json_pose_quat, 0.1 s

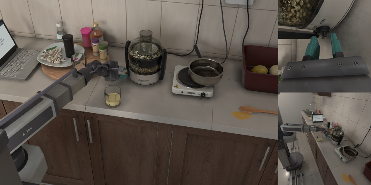R 688 -307 938, 61 -61 -50, -75 -24 -62, 30. Base. Camera -596 -655 1892, 76 15 -63, 20 -98 0
{"arm": {"position": [0.688, -0.307, 0.938], "rotation": [0.002, -0.608, 0.615, -0.502], "gripper": 0.030}, "base": [0.000, 0.000, 0.000]}

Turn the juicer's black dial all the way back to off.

{"arm": {"position": [0.689, -0.310, 0.938]}}
